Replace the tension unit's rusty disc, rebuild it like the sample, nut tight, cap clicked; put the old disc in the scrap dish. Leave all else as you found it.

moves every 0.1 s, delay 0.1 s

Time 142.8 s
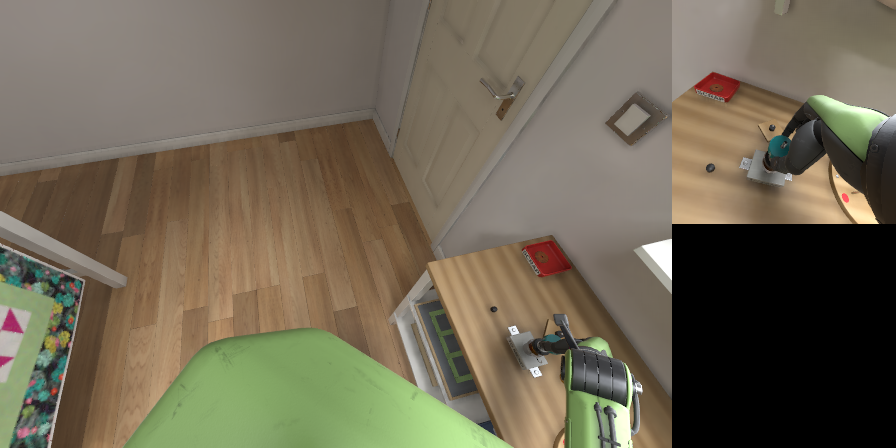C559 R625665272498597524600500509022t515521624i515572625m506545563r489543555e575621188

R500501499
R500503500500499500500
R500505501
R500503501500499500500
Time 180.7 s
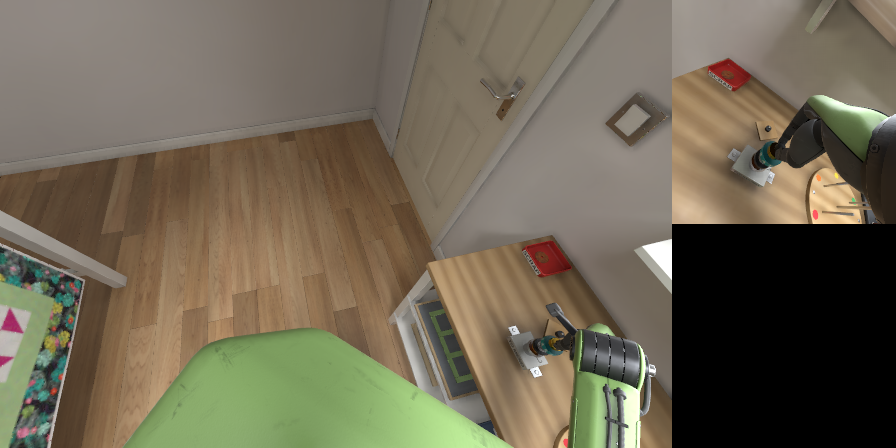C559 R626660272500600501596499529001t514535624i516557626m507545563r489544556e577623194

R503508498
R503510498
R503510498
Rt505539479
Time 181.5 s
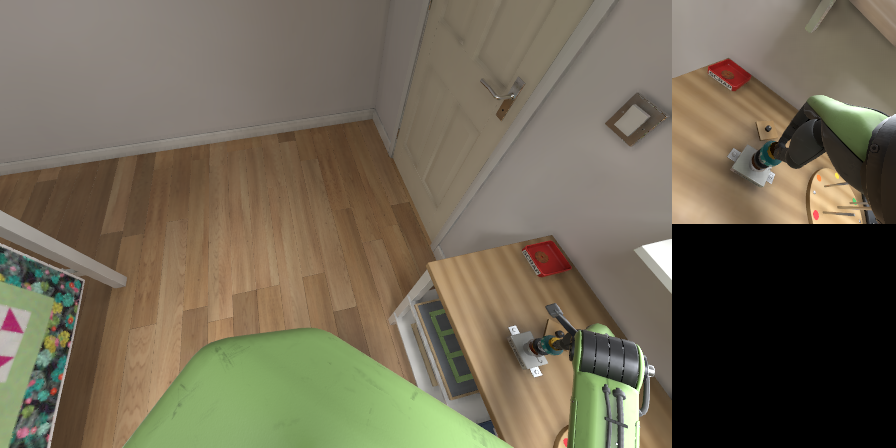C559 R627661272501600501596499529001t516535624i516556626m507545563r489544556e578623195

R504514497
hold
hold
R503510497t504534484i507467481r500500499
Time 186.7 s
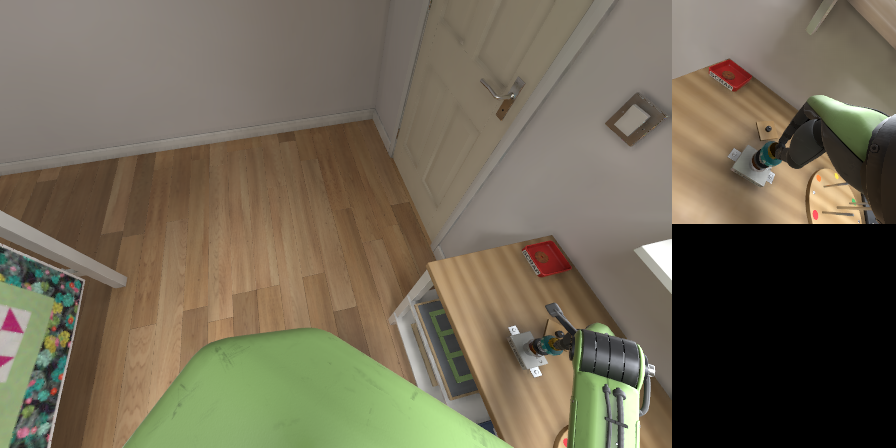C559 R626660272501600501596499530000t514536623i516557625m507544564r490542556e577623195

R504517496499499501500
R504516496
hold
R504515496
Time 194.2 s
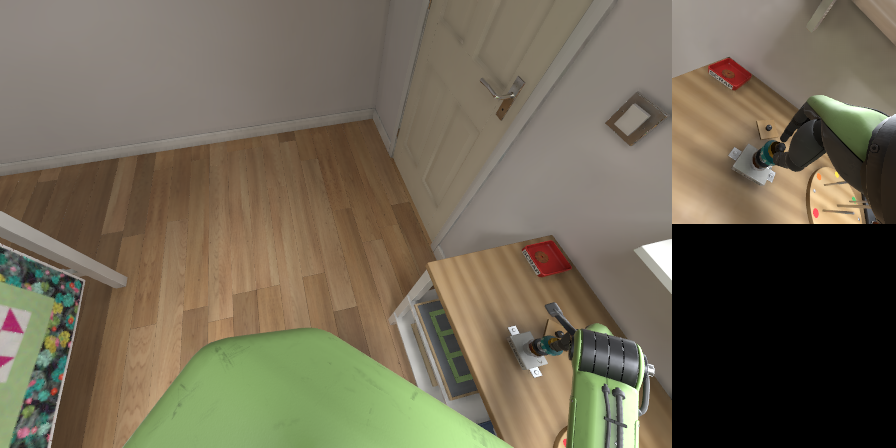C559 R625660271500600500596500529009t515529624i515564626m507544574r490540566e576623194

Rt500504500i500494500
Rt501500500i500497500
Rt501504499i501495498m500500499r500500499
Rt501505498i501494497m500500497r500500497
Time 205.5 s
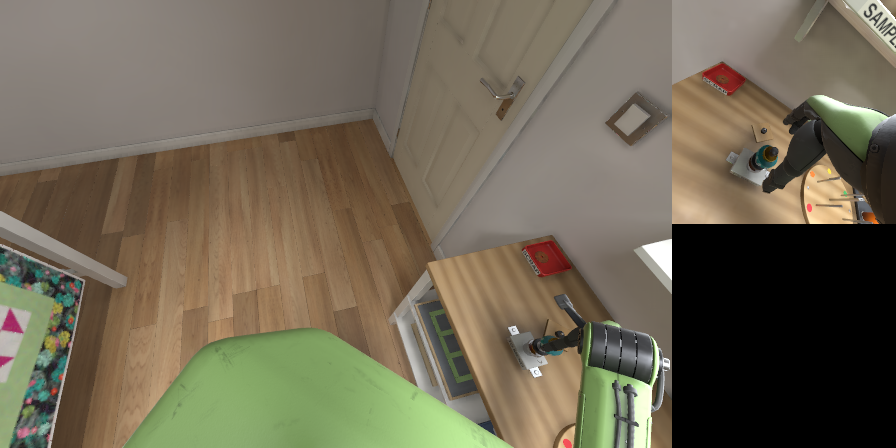C559 R625654272500600500597500524094t515490624i522603625m505595626r490540566e578622196

hold
Rt500504501i501499500m500499499
Rt500509502i500495501m500495500
Rt500509501i500496500
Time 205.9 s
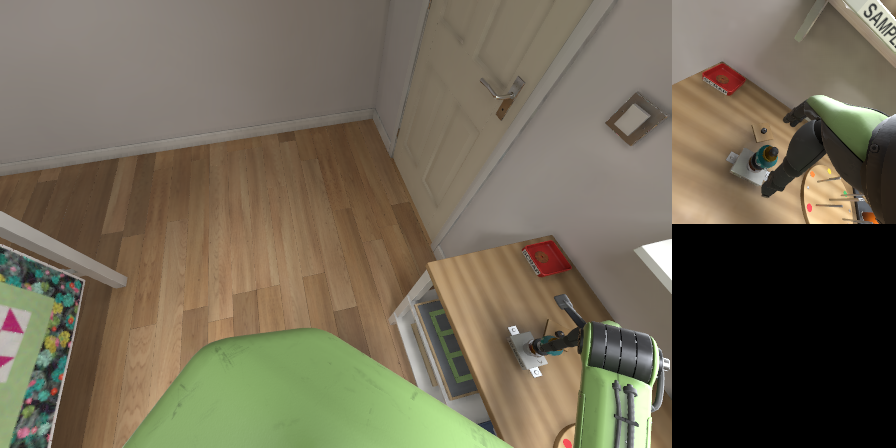C559 R625654272500600500597500524096t515489623i523603625m507606625r490540566e578622196

Rm500494500
Rt500504500m500495500
Rt499504500m500495500
Rt500505500i501508498m500495500
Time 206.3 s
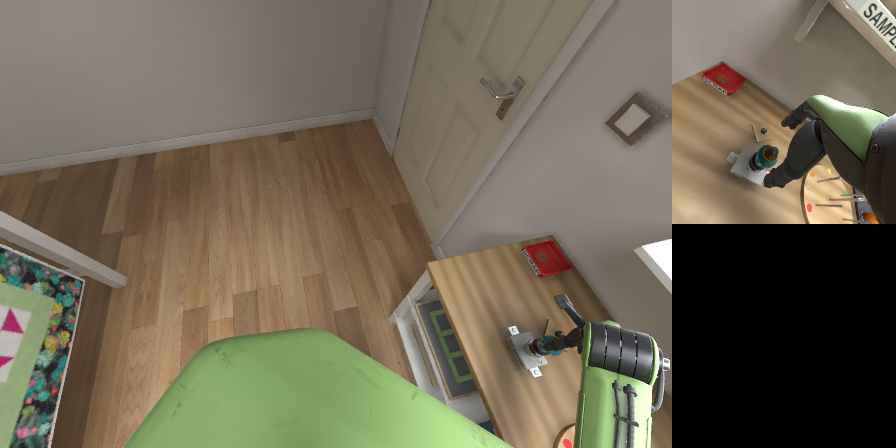C559 R625654272500600500597500524084t515498624i523595627m507599625r490540566e578622196

Rm500495500
Rt500504500m500495500
Rt500504500i500503499m500495500
Rt500504500m500495500
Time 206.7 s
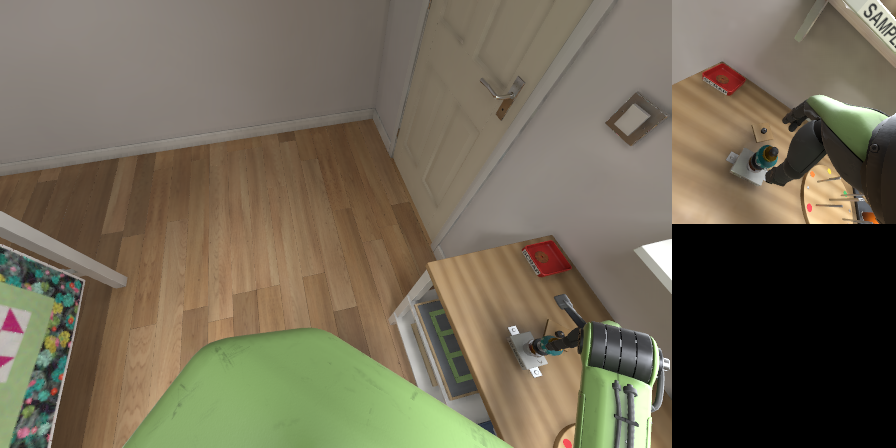C559 R625654272500600500597500524080t515503625i524603625m507593625r490540566e578622196

Rt500504500m500495500
Rt500504500m500495500
Rt500504500m500495500
Rt500504500m500495500
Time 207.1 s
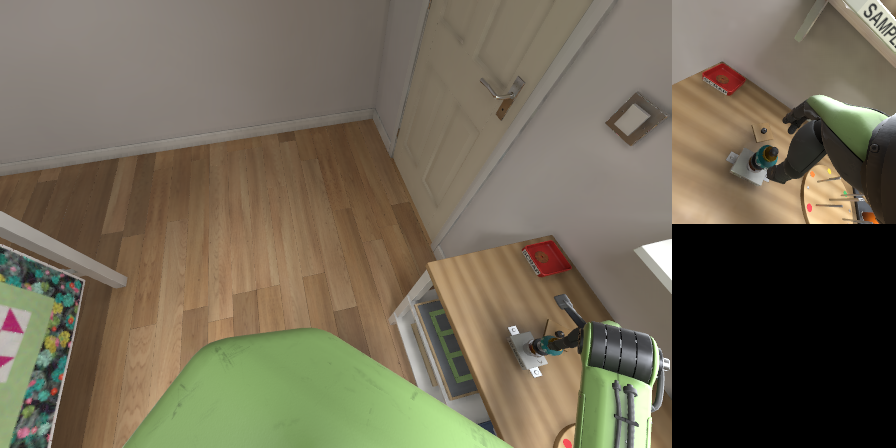C559 R625654272500600500597500524072t515508625i524602625m506587625r490540566e578622196

Rm500495500
Rt500503500m500495500
Rt500503500m500495500
Rm500495500
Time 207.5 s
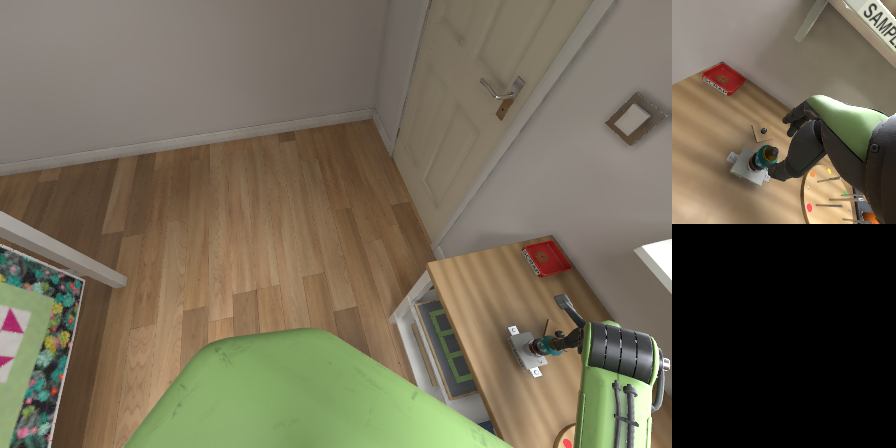C559 R625654272500600500597500524065t515511625i524602625m506581625r490540566e578622196

Rt500503500m500495500
Rm500495500
Rt500503500m500495500
Rm500495500
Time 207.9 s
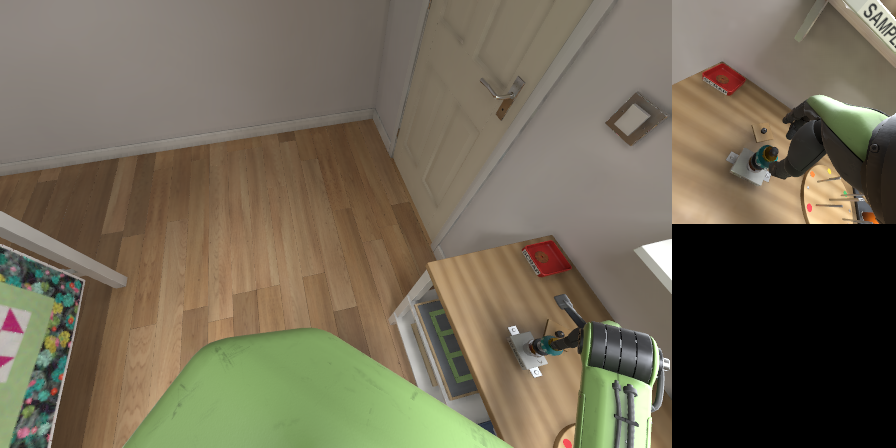C559 R625654272500600500597500524059t515514625i524602625m506575625r490540566e578622196

Rt500503500m500495500
Rm500495500
Rt500503500m500495500
Rm500495500
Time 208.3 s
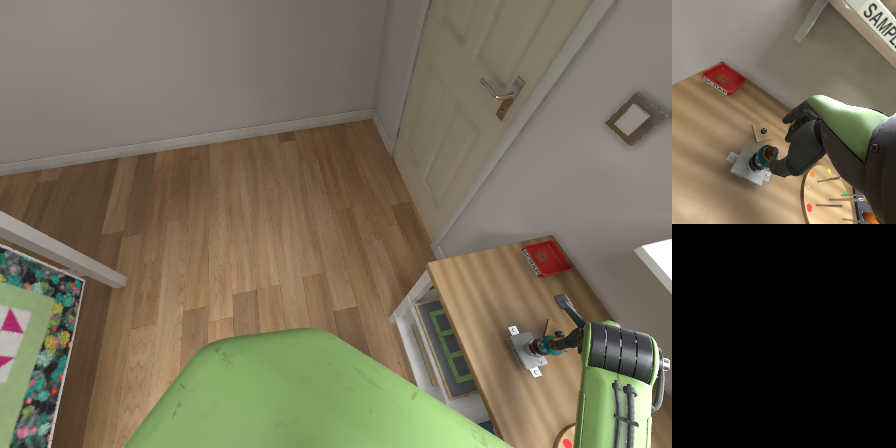C559 R625654272500600500597500524053t515517625i524602625m506569625r490540566e578622196

Rt500503500m500495500
Rt500503500m500495500
Rm500495500
Rt500503500m500495500
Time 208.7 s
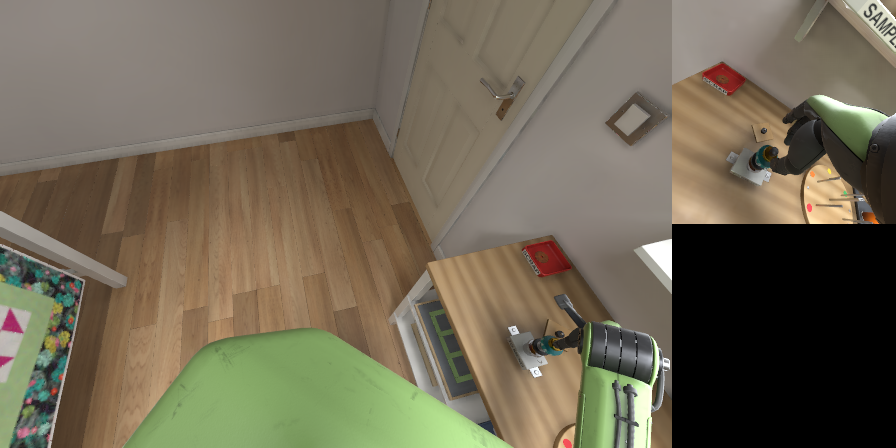C559 R625654272500600500597500524047t515520625i524602625m506563625r490540566e578622196

Rt499503500m500495500
Rt499503500m500495500
Rt500503500m500495500
Rt500504500m500494500
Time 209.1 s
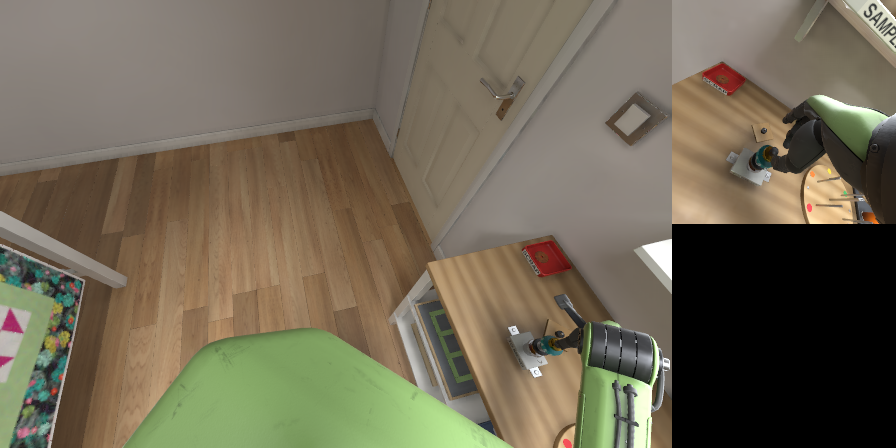C559 R625654272500600500597500524041t515523625i524602625m506557626r490540566e578622196

Rt500504500
Rt500504500
Rt500504500
Rt500504500
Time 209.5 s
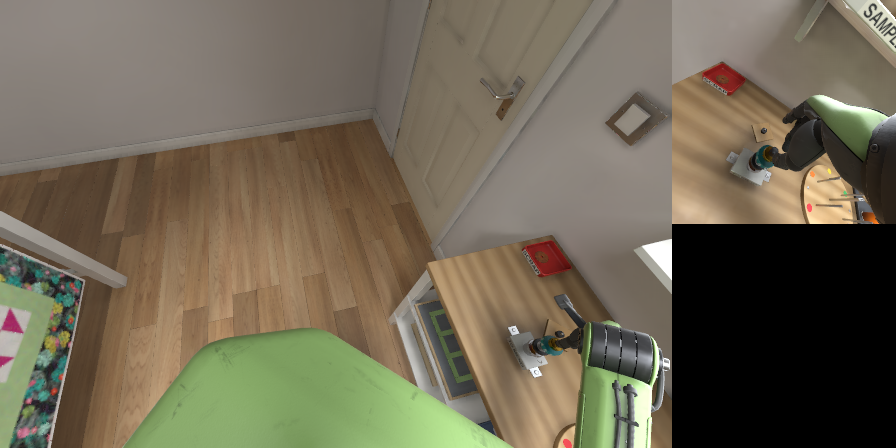C559 R625654272500600500597500524034t515528625i524602625m506551626r490540566e578622196

Rt500504500
Rt500504500
Rt500504500
Rt500504500
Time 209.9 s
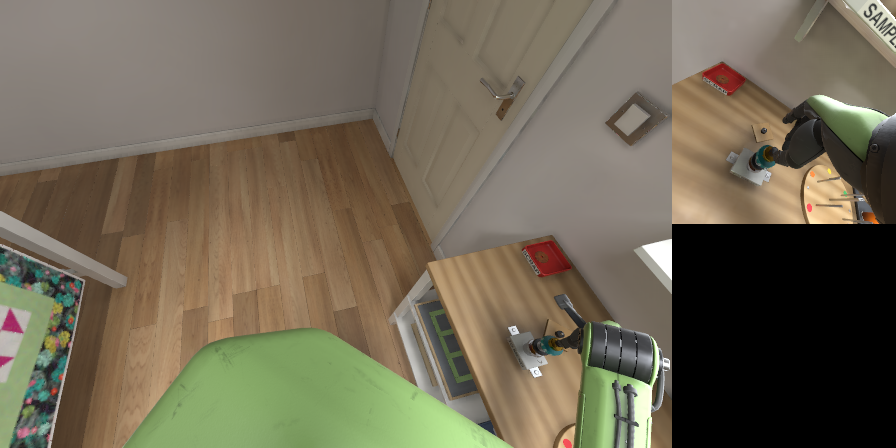C559 R625654272500600500597500524029t515532625i524602625m506551626r490540566e578622196

Rt500504500
Rt500504500
Rt500504500
Rt500504500
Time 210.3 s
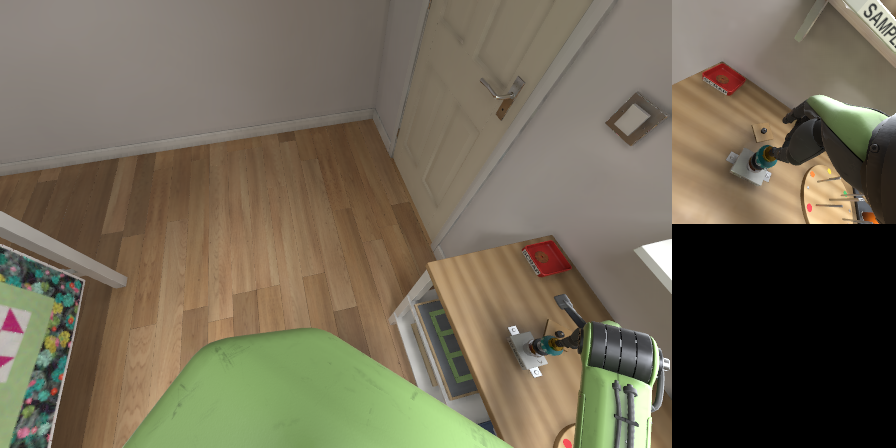C559 R625654272500600500597500524024t515537625i524602625m506551626r490540566e578622196

Rt500504500
Rt500503499m500499499
Rt501518492i500491502m499491495r500500498
Rt499503500i500497500m500499500r500500499
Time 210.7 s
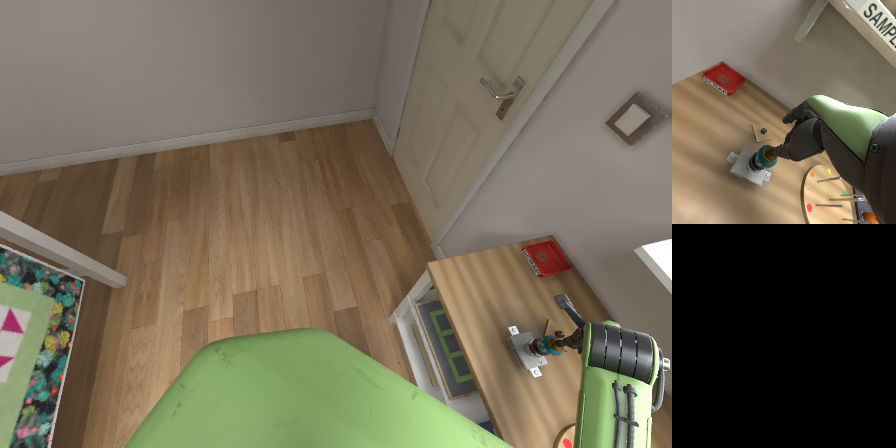C559 R625654272500600500597500524021t516541625i524602625m506551626r490540566e578622196

Ri500499499r500500501
Ri500505498r500500501
Rt499500500i500505498
Ri500505498
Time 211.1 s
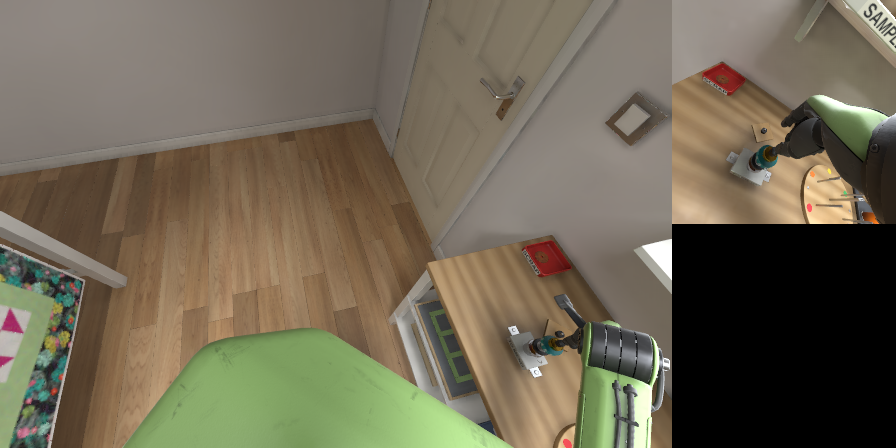C559 R625654272500600500597500524015t516543625i523595627m506551626r490540566e578622196

hold
Rt499503498i501507498m500497498r500500499
Rr500500497
hold
Ri500505499r500500497
Rr500501498
Rr500501498
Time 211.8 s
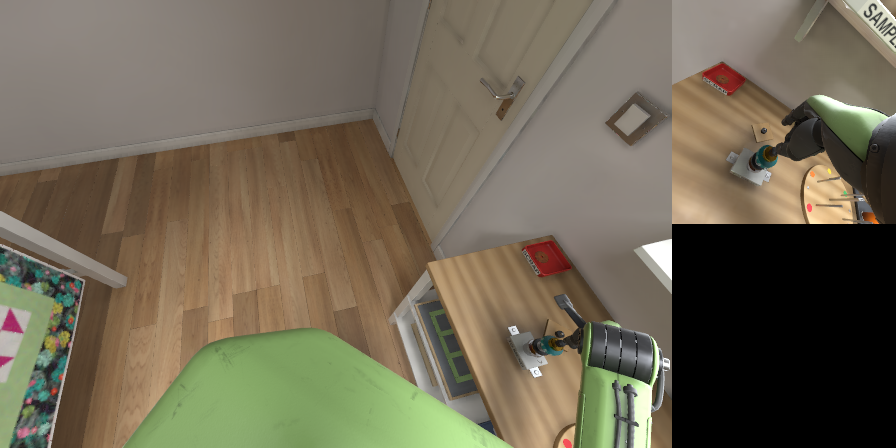C559 R625654272500600500597500524015t516544624i524598627m507550625r490540563e578622196

Rt499498500i500496501m500502500r500500499
Rt499488501i500482502m500512500r500499502
Rt499480501i501475501m500519500r500499504
Rt499481500i500476498m500519500r500500504
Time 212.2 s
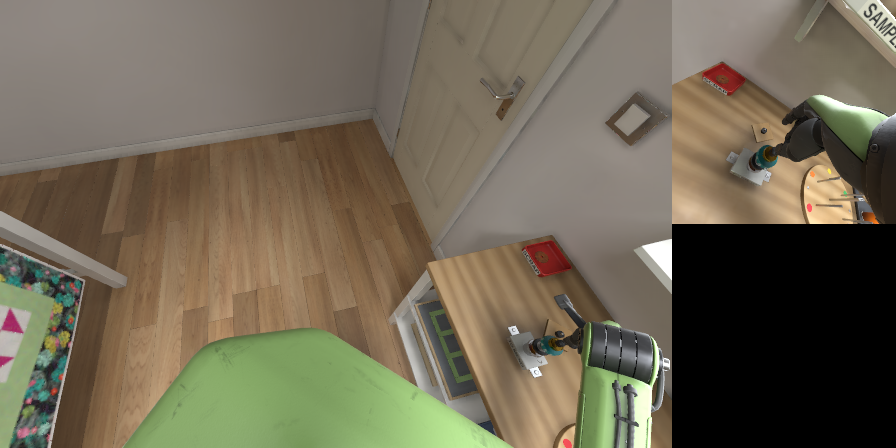C559 R625654272500600500597500524018t516541624i524596627m507553625r490541562e578622196

Rt499488500
hold
Rt500498500i500498500
hold
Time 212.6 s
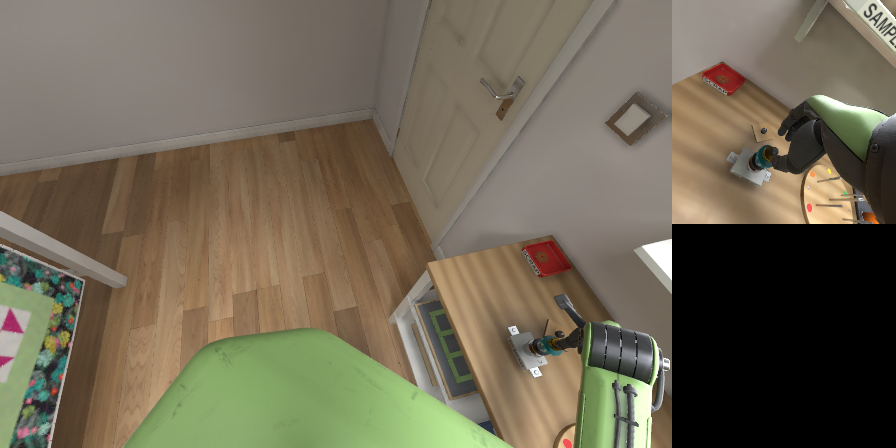C559 R625654272500600500597500524034t515523624i524572625m507572625r490541566e578622196

hold
Rt500505500i500495500m500495500
Rt500505500i500494500
Ri500494500
Rt500504500i500494500m500495500
Rt500504500i500494500m500495500
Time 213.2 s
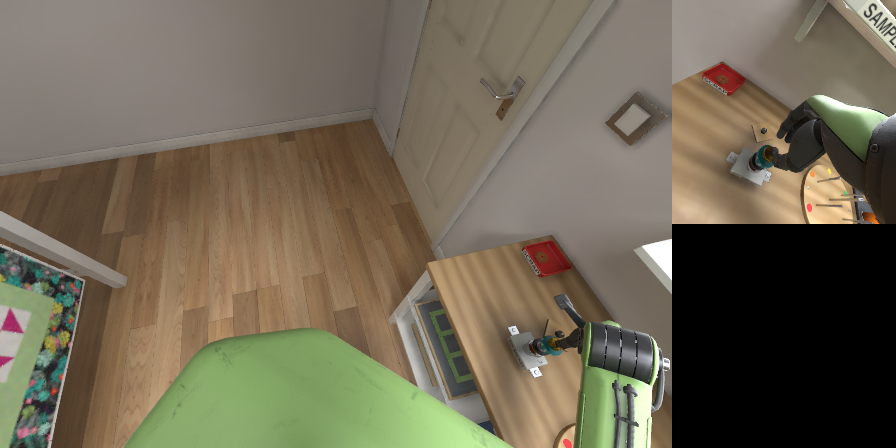C559 R625654272500600500597500524025t515527624i524566626m507567625r490541566e578622196

Ri500494500m500495500
Rt500504500i500494500m500495500
Rt500504500i500494500m500495500
Rt500504500i500494500m500495500
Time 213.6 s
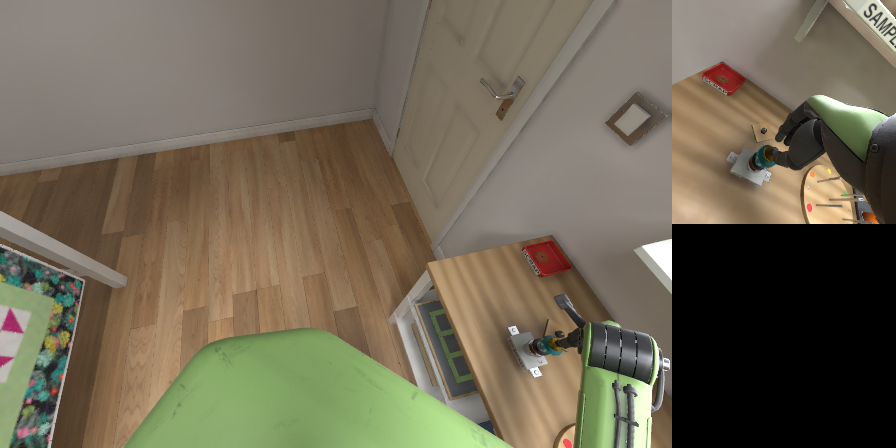C559 R625654272500600500597500524014t515531624i524559626m507562625r490541566e578622196

Rt500504500i500494500m500495500
Rt500504500i500495499m500495500
Rt500504500m500495500
Rt500504500m500495500
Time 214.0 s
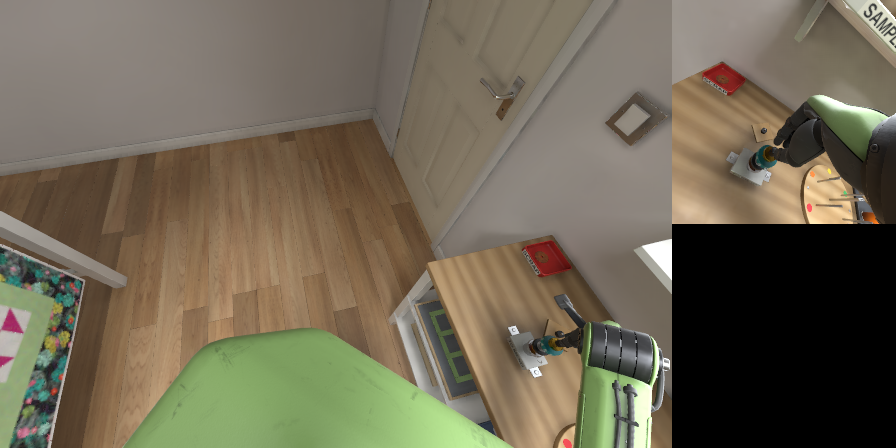C559 R625654272500600500597500524003t515536624i524552626m507555625r490541566e578622196

Rt500505500
Rt500505500
Rt500503499i499499500m499498499
Rt502520491i497490496m498490494r500500499
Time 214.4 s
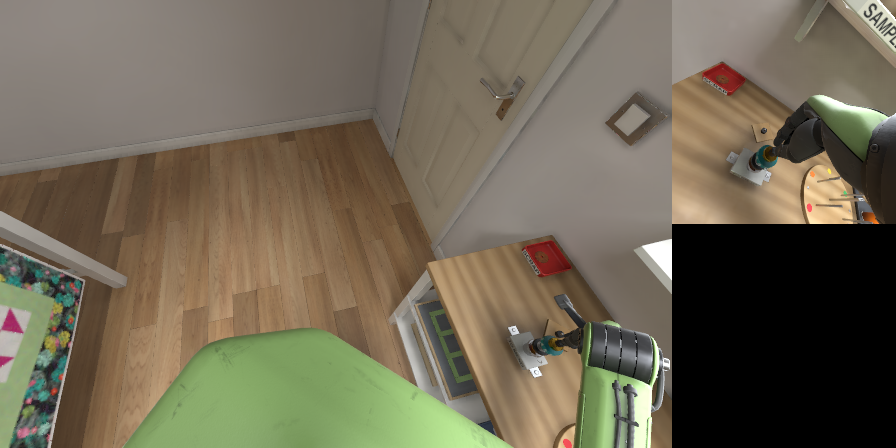C559 R625654272500600500597500524000t515540625i524551625m507551626r490541566e578622196

Rt504533482i495483492m498483490r500500497
Rt503524489i497487495m499488494
Rt502514495i498492497m501495497r500500497
Rt500503499i498496499m500501500r500500497
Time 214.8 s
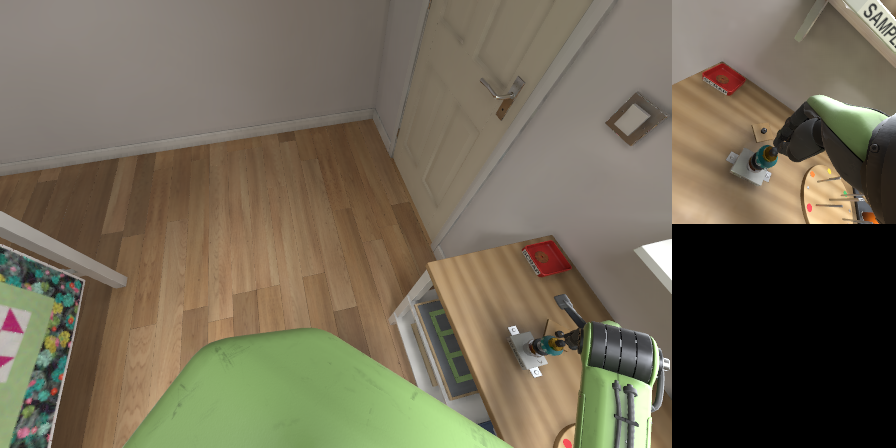C559 R625654272500600500597500524000t516546622i525550625m506546623r490541563e578622196

Rt498499500i498499500m499503501
Rm499502501r500500497
Rt499500499r500501498
Rr500501499
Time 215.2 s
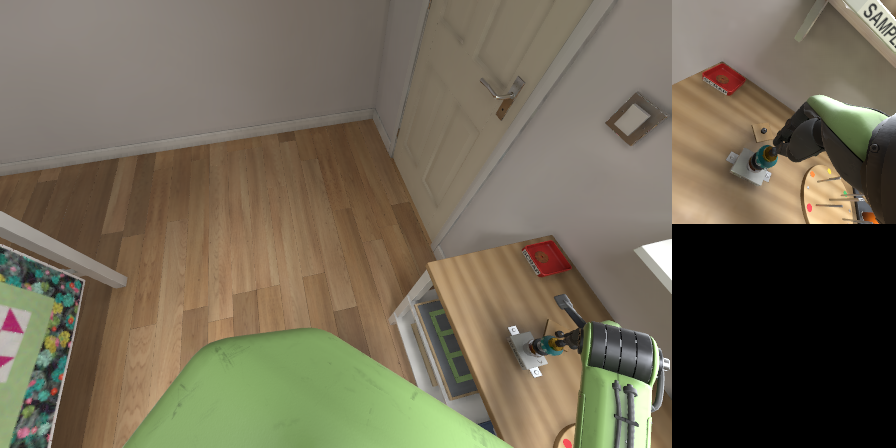C559 R625654272500600500597500524000t516543623i524551626m506548624r490541560e578622196

hold
Ri500499499r500500501
R500502500
R498506499500498500500r500500501
R497508498500497500500
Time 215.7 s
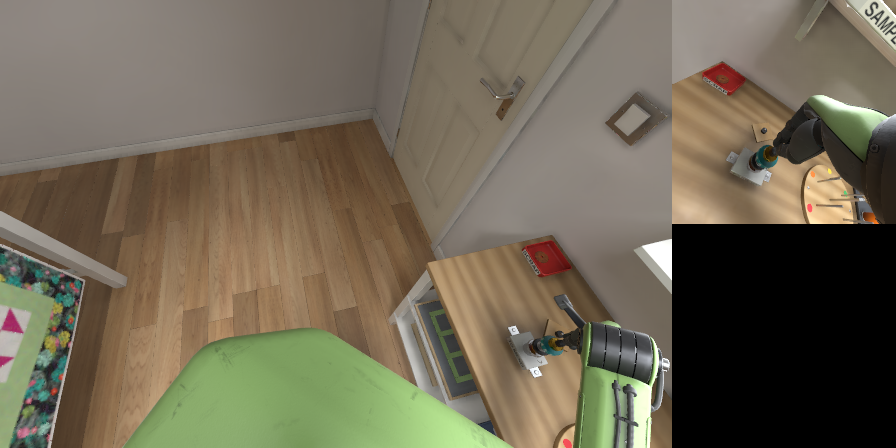C559 R625654272500600500597500524000t516542623i524549625m505548624r490541560e578622196

R499505499t499501499
R500501500
Ri500501500
hold
Ri501502501m500502501
Rt500498500i502506501m500505501r500499502
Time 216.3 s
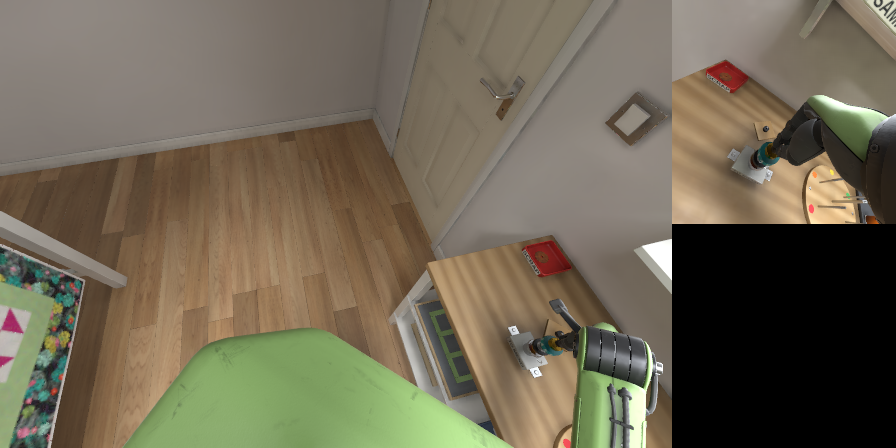C559 R624656271500600500596500526000t515541623i524548625m505548624r490542560e577622195

Rt499494500i502512502m500509501r500499505
Rt499492501i501512501m500510501r500499505
Rt500494501i501512502r500500504
Rt500498501i500507500r500500502
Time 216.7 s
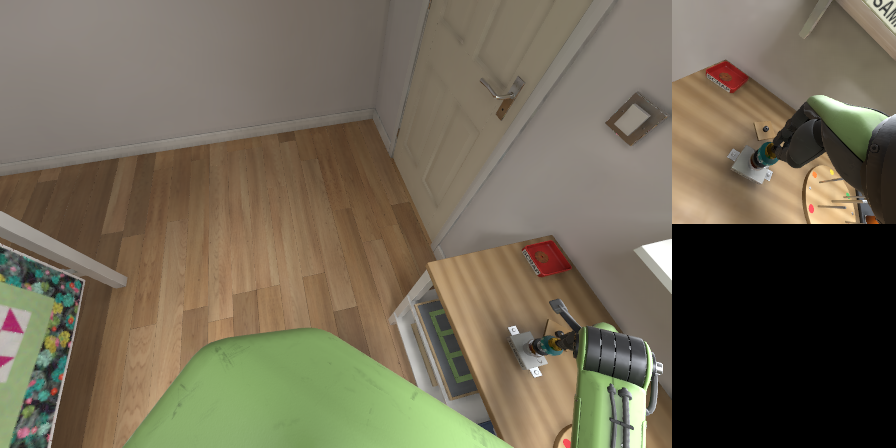C559 R624656271500600500596500526005t514536623i525556627m505556625r490540564e577622195

Rt500502501i499497499m500498500
Rt500503500
Rt501507498i498491497m500496498r500500499
Rt501501500i500498499m501498500r500499500
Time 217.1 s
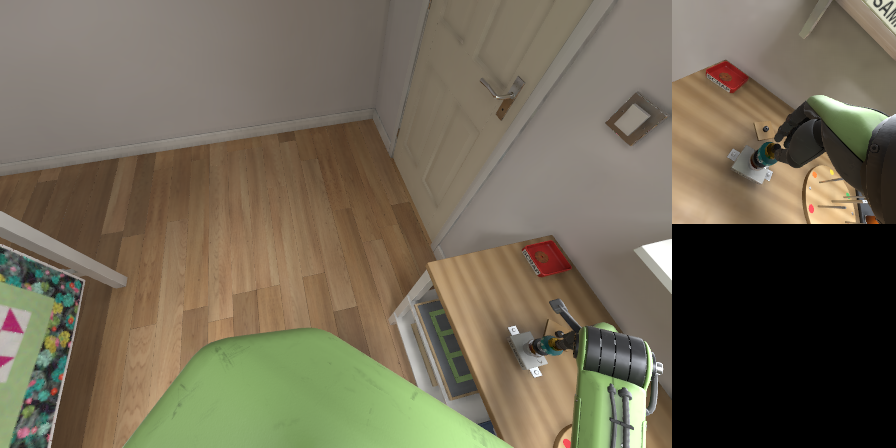C559 R624656271500600500596500526007t514535624i524558627m505558626r490540566e577622195

Rt501508498i499495498m500496498r500500499
Rt503520492i498490496m500490495r500500497
Rt505533482i496483492m499484491
Rt504526485i497486493m499488493r500500497
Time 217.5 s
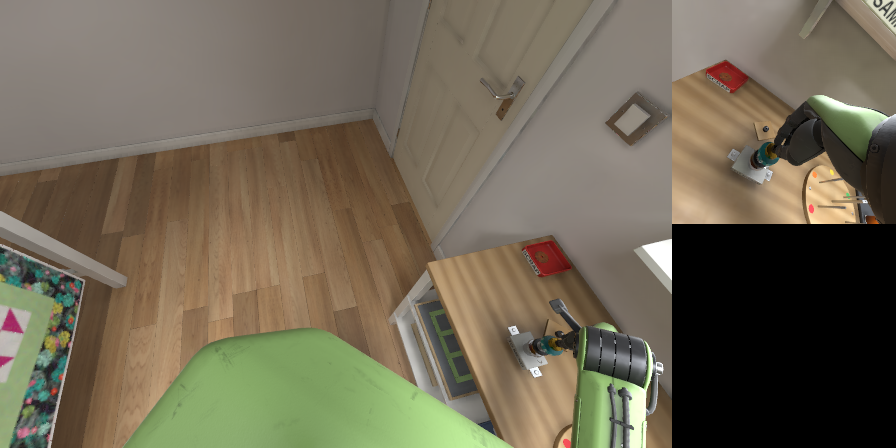C559 R624656271500600500596500526000t515543622i523552624m506552623r490540565e577622195

Rt499491503i500505501m500505503r500500503
Rt498479505i499512502m501516505
Rt498472508i500518504m502520506
Rt498474506
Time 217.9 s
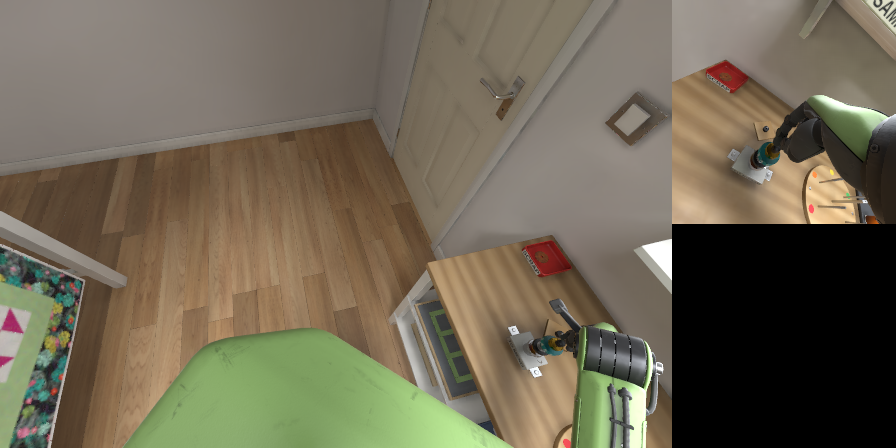C559 R624656271500600500596500526000t516553618i525553624m505549622r490540565e577622195

Ri500506501
Rt500497500i499502500
hold
Rt501500501i499500499
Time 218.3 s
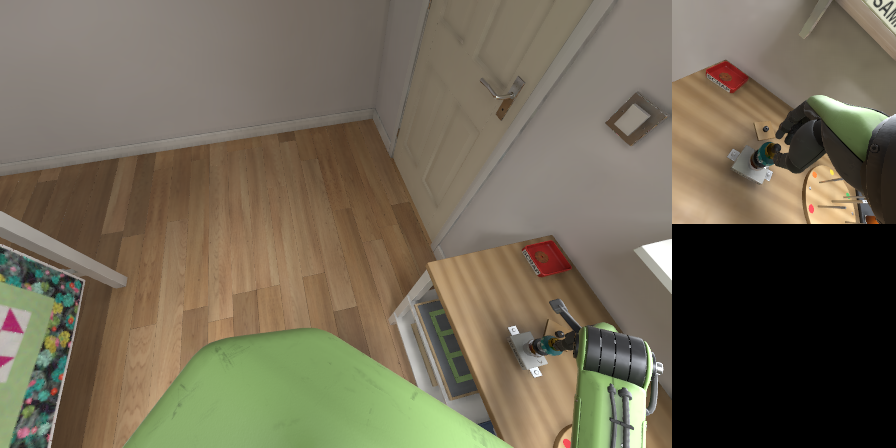C559 R624656271500600500596500526023t514528624i524566626m506565626r490540566e577622195

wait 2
Rt500505500i500494500m500494500
Rt500506500i500495500
Ri500494500m500494500
Rt500505500i500494500m500494500
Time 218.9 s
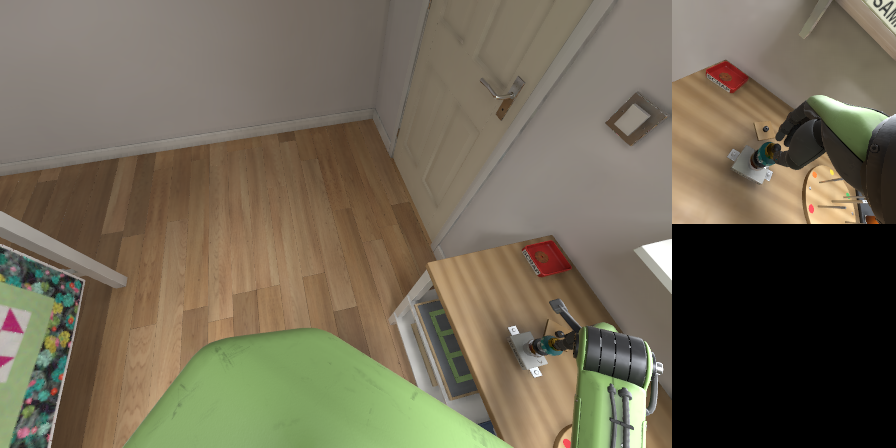C559 R624656271500600500596500526014t515532624i524561626m506560626r490540566e577622195

Rt500505500
Rt500503500i500498500m500499500
Rt501509497i499495498m500495497r500500499
Rt500502500i500499500m500500499r500500499
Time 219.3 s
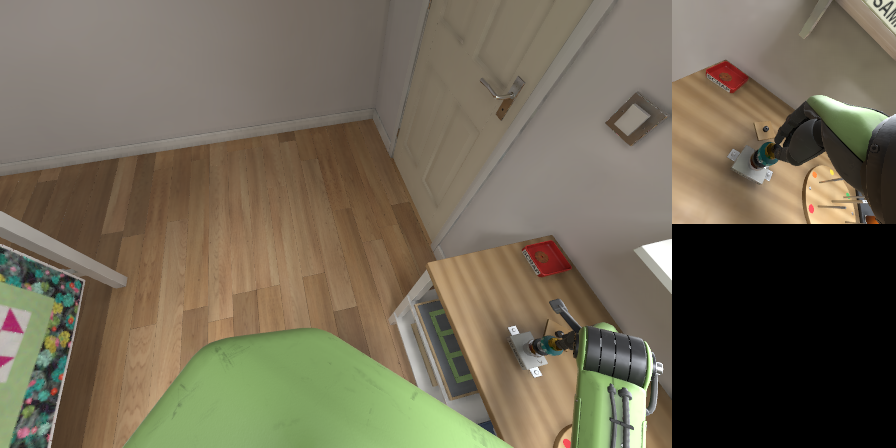C559 R624656271500600500596500526005t515537625i524556626m506556626r490540566e577622195

Rr500499500
Rm500502501r500500501
hold
hold
R500502500505497497500
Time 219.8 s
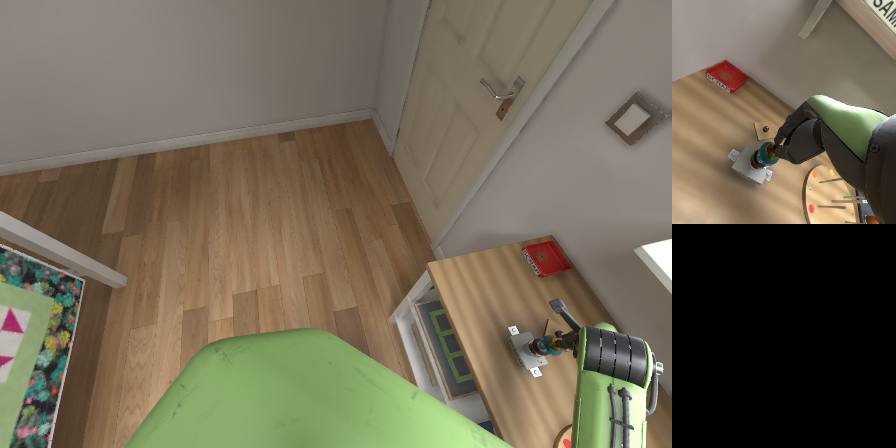C559 R624656271500600500596500526002t515538625i524555626m506556625r490540567e577622195

R499503499510495495500
R499503498508496496500
R499503499503498499500
R500503501500499500500
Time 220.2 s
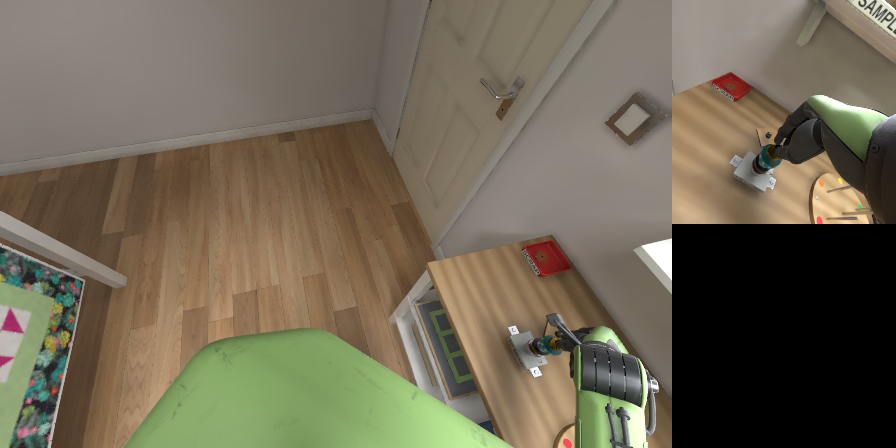C559 R624657271505599510595492531002t515538625i524555626m506556625r490540567e577620188

hold
hold
hold
Rt501500500m501499500
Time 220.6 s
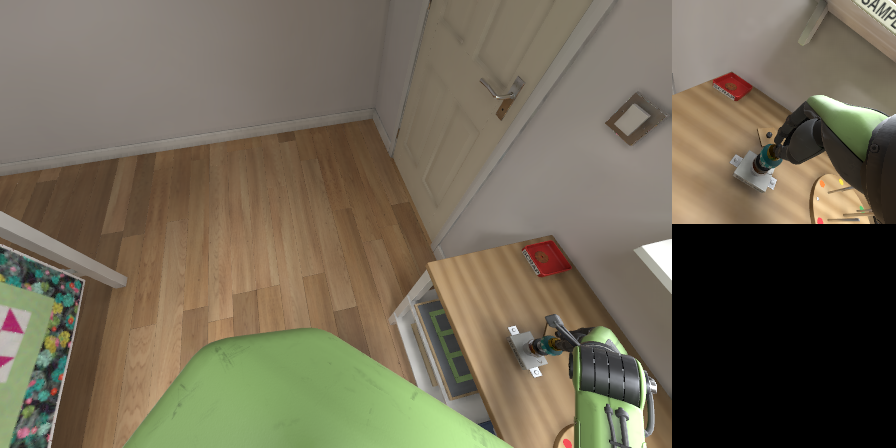C559 R624658271505599510594492532003t515538625i524555626m506556625r490540567e577620187

hold
R500501501m501498500
R500502500m500498500
R500503500
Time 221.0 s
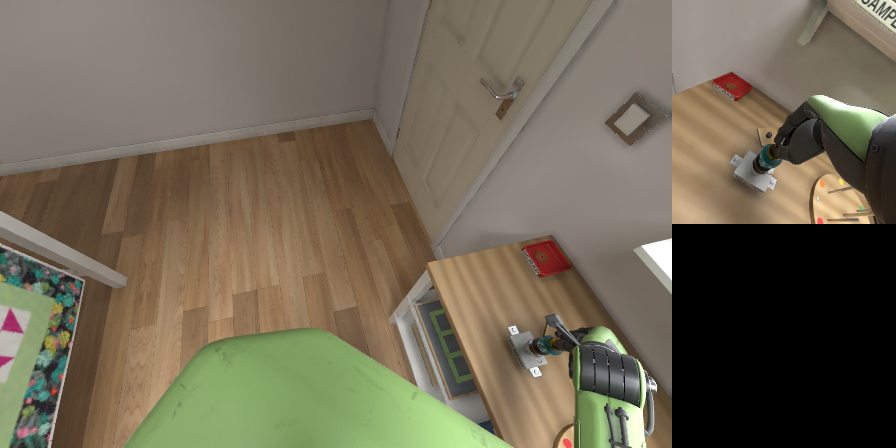C559 R624658271505599510594492532003t515538625i524555626m507557626r490540567e577620188

R500504500m499497499
hold
hold
hold
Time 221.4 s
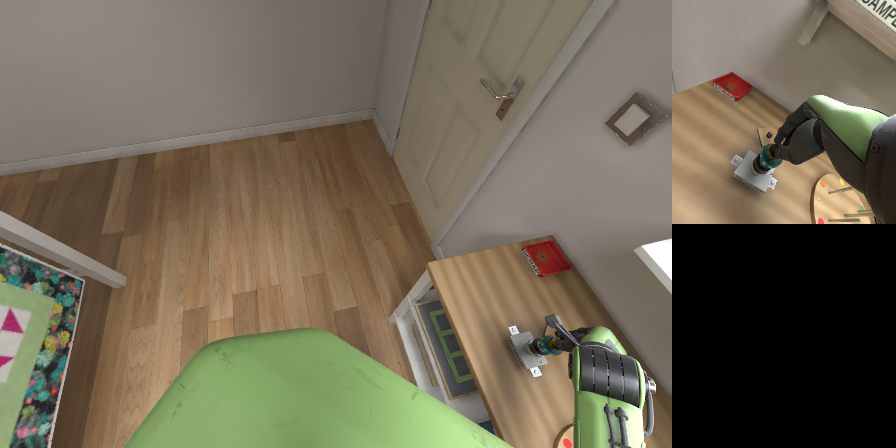C559 R625658271505599510594492532003t515538625i524555626m506556626r490540567e577620187

R502507499500499500500t501500499
R502511498i499500499m500497498
R502510498
R502508498t501504499
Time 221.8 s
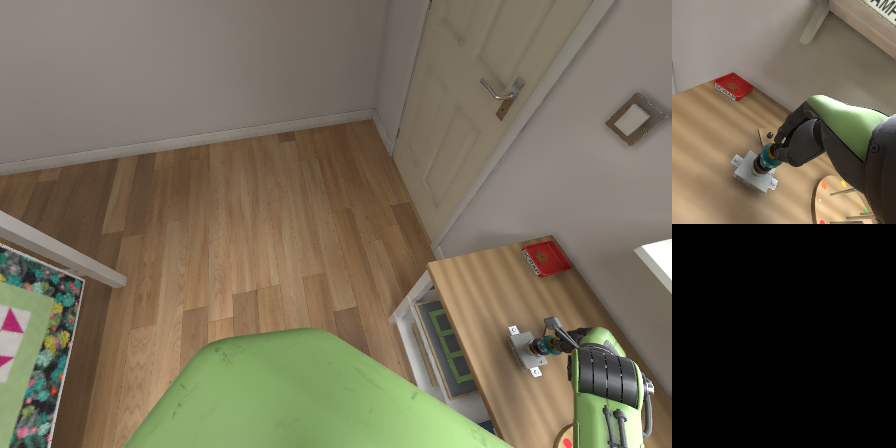C559 R625660271505599511594492533006t515535624i524558626m506555625r490540567e577620187

Rt500509497i499494498m500498499r500500499
Rt501520493i498489497m500494498r500500497
Ri498490497m499493497r500500498
R500501500t500506499i499497499m500498499r500500501
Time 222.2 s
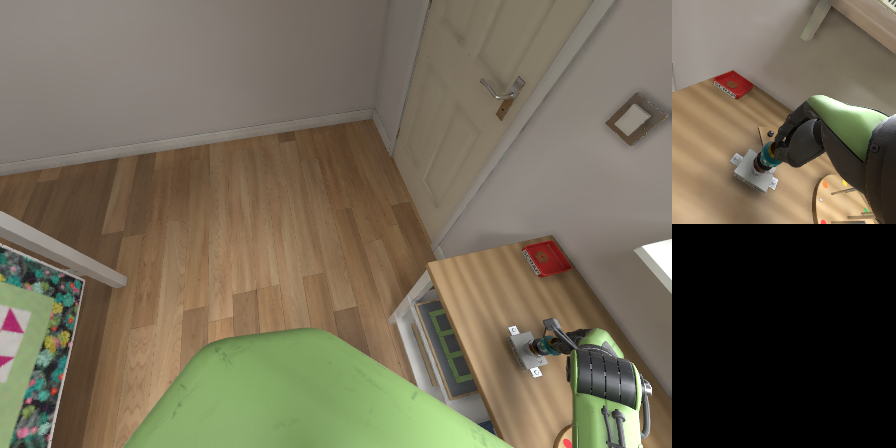C559 R625661271505599511594492533005t515536624i524557626m506554625r490540565e577620187

R500500501t500497501i500501500m500501500
Rt500496501i500503500m500503500
R500500500t501495500i500504500m500504500
R500497500500501500500t500495500i500505500m500505500
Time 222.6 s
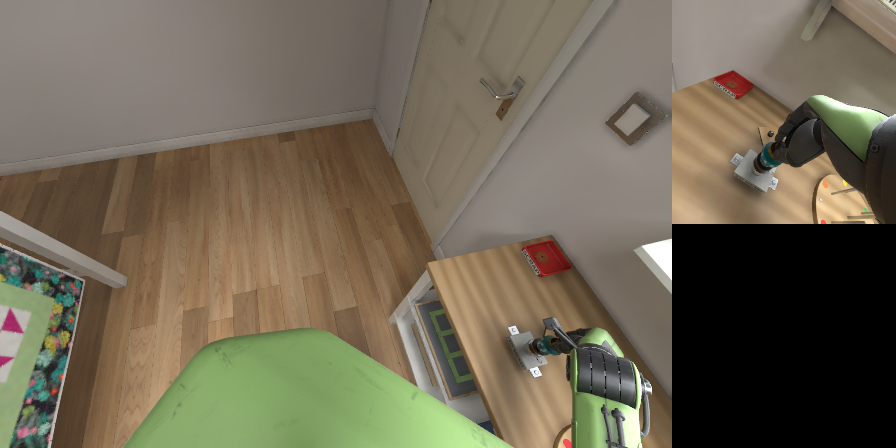C559 R625661271504599511594492533010t515533625i524559626m506556624r490540566e576620187

R500492500500502500500t500489499i500512499m500514500
R500488500500503500500t500489500i500512500m500515501
R500486500500504500500t500492500
R500485501500504500500
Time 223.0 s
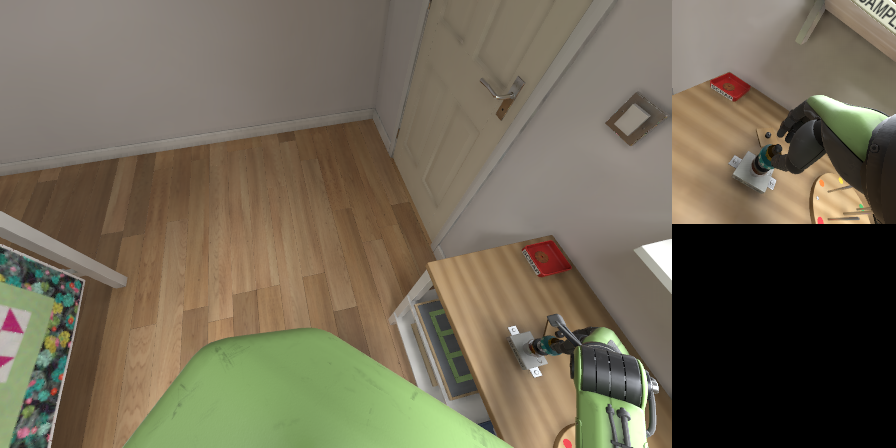C559 R625657271505599510595493529033t515522625i524571625m506570625r490540566e577620187

R500487501500503500500
R500493500
hold
hold
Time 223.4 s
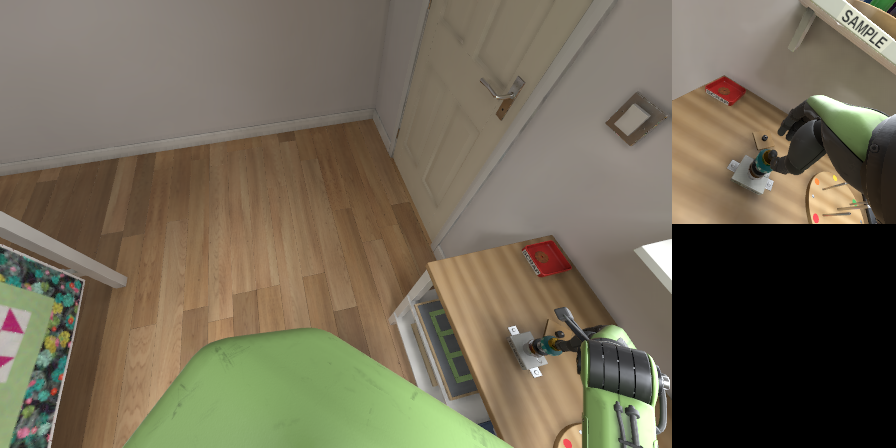C559 R625653271505599510596492526038t515520625i524573626m506573625r490540566e579620188

Ri500501500
Rt515507500i501510500m500505501r500500501
Rt540525493i502535496m500526503r500500518
Rt551546477i503558482m500551497r497523546
Rt538561461i502555475m499565483r493574548
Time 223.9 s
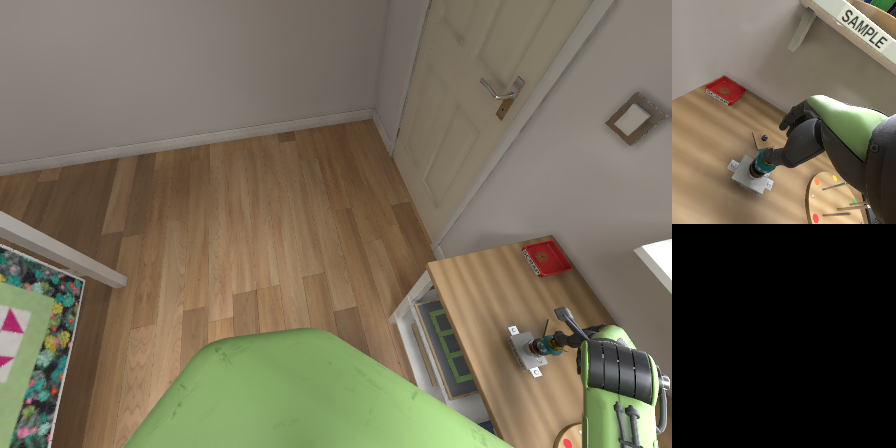C559 R625653271505599510596492526044t541532623i525594625m506588628r490539576e579620188

Rt504564454i501536476m498553476r492601515
Rt485544468i500516486m498525484r495583487
Rt489520485i500507493m499510491
Rt492504499m500506494r500512489
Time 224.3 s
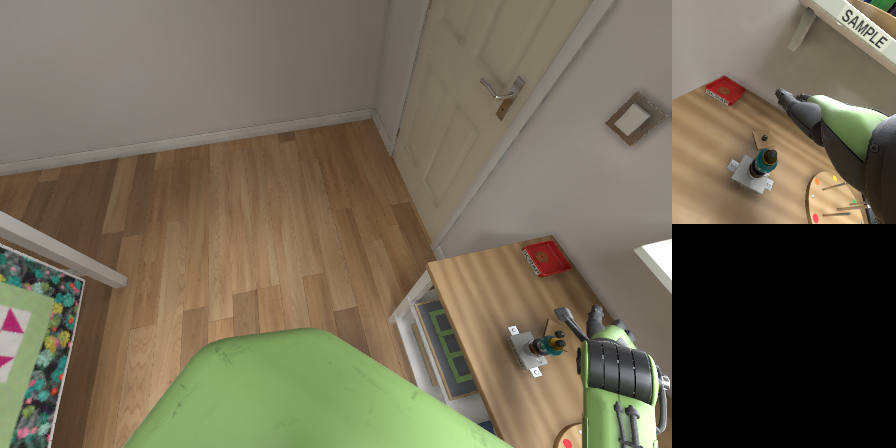C559 R625653271505599510596492526028t560601575i527642599m504647608r482639604e579620188

R500500500500499500500t498501500
R500503501500494497500i500500499
R501507501500487494500i500500499
R501510501501484493500i500500499
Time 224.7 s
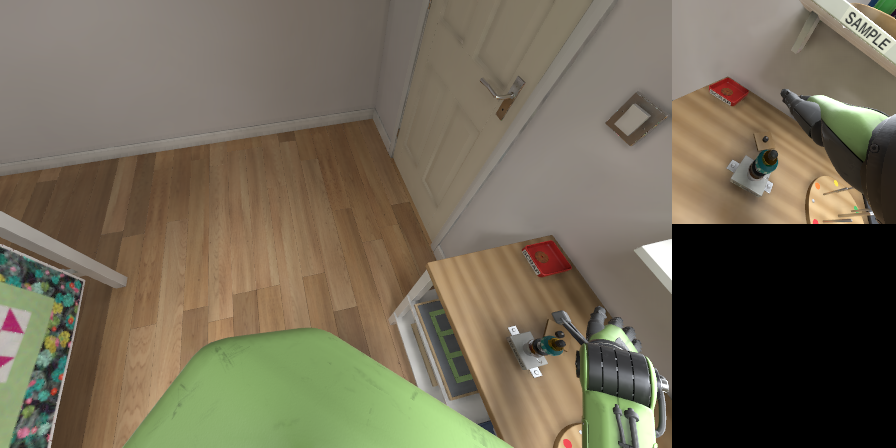C559 R625654271507599511594490533029t556603575i527642599m504653602r482645598e579619187

R500511502502484493500i500499500
R500512503503485494500i500503496
R501514504503486494500
R501514504503486494500
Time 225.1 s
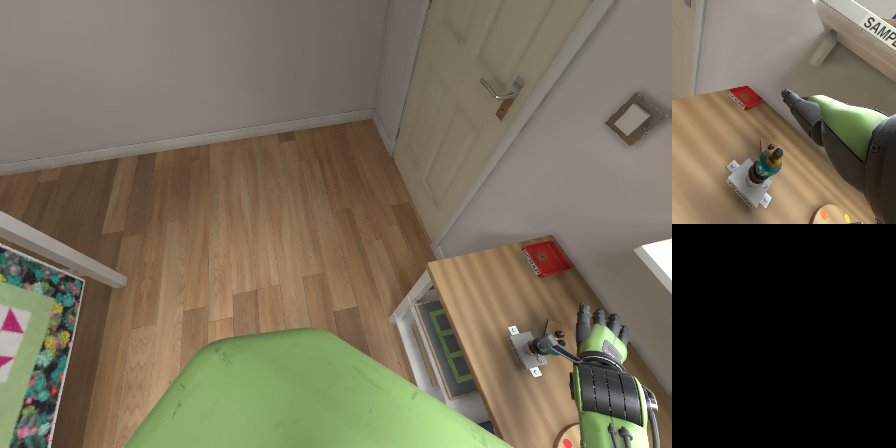C559 R626659273514598516582479553028t556604575i526639602m505653602r482645598e578616181

R501514504503487494500
R501515504503488494500
R500515505504489494500
R500514505504490495500
